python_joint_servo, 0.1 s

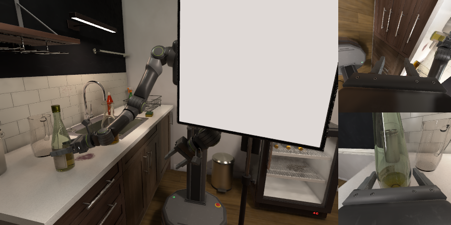R joints 29 17 44 -68 -60 -78, 630 -545 1011, 37 -90 -21, -93 -38 0, 102. L joints 34 -7 53 43 -86 17, 548 -38 971, -14 -71 -69, 20 -70 68, 55. Torso joints 936. Camera 1213 131 1359, -94 -26 -24, -26 96 -1
right.servo_j([0.508, 0.291, 0.772, -1.184, -1.045, -1.366])
right.gripper.move(0.102)
left.servo_j([0.600, -0.124, 0.919, 0.750, -1.502, 0.292])
left.gripper.move(0.055)
torso.move(0.936)

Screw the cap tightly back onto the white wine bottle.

right.servo_j([0.509, 0.295, 0.766, -1.182, -1.040, -1.364])
left.servo_j([0.599, -0.124, 0.920, 0.749, -1.503, 0.292])
